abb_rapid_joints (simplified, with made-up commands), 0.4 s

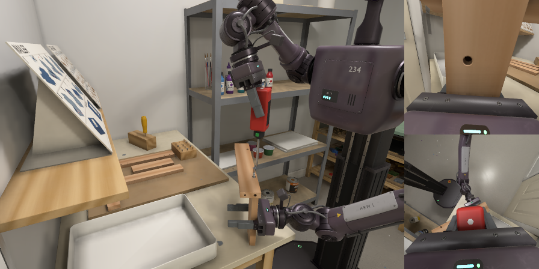R joints 131 6 -119 71 -64 66 39, 502 38 421, -23 31 -92, 82 58 -1, 42. L joints 49 29 -117 80 59 -15 -117, 563 12 88, 86 -52 -3, -52 -86 1, 59. Torso joints 785. Base. Camera 893 485 574, -41 -84 -36, -90 44 -1
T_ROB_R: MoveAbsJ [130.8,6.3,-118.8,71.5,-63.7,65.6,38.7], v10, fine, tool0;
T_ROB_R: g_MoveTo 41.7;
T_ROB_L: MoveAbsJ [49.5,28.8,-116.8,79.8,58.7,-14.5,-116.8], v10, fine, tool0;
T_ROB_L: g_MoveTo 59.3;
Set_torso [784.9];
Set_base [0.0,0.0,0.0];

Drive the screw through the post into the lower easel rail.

T_ROB_R: MoveAbsJ [131.5,5.8,-119.2,70.8,-64.0,66.7,38.3], v20, fine, tool0;
T_ROB_R: g_MoveTo 31.7;
T_ROB_L: MoveAbsJ [49.6,29.0,-116.7,80.2,58.4,-14.7,-116.5], v10, fine, tool0;
T_ROB_L: g_MoveTo 49.6;
Set_base [-0.1,0.1,0.0];
